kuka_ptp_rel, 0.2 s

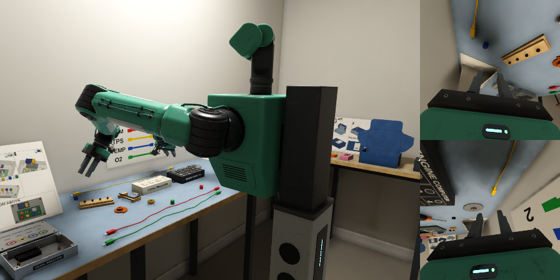R joints 95 18 -120 63 66 -85 -60, 788 -286 105, 26 -64 -72, 93 36 2, 34. L joints 101 17 -125 66 87 -90 -30, 734 259 125, 2 57 -82, -97 -18 -15, 34. Torso joints 637. Base. Camera -435 855 504, 62 -76 -18, -77 -64 3

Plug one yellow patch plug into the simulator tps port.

R: PTP_REL {A1 -1.03, A2 -0.96, A3 0.01, A4 -2.47, A5 -0.10, A6 0.88, A7 -0.87}
L: PTP_REL {A1 -2.26, A2 -3.20, A3 -0.63, A4 -4.48, A5 -3.14, A6 1.08, A7 -7.83}
SET_torso({t1 -1.1})
